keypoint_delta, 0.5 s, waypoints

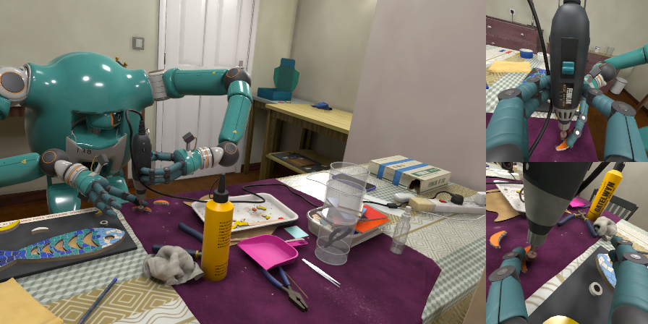R -242 409 778, 91 30 -29, -19 -32 -93, 126, tips 0 -74 145, 12 74 147, -12 74 146. L -216 317 811, -86 10 -50, -51 -17 85, 39, tips 0 28 145, 12 -29 146, -12 -28 146. Base. Camera 450, 3 32 95, 99 -11 0

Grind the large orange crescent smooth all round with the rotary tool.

R500509500497508494498498497t500498500m500500501 L502499499508502488493498513t500469486i500526491m500527490 B500500500
